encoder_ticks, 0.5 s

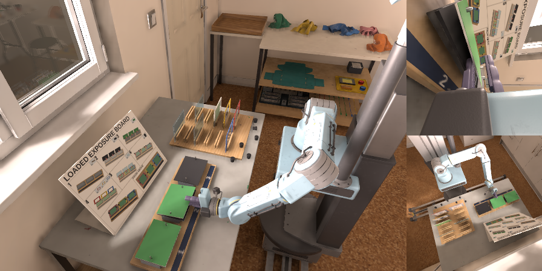R joints -89 77 -40 99 -114 51 77, 490 448 795, 99 2 -13, 13 0 99, 18. Torso joints 490. Base. Camera 238 1016 1665, 24 -72 -65, -95 -31 -1
1033,2920,1597,3176,755,2627,2921,18,490,0,0,2048

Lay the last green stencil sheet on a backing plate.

999,2898,1609,3217,770,2641,2914,18,490,0,0,2048
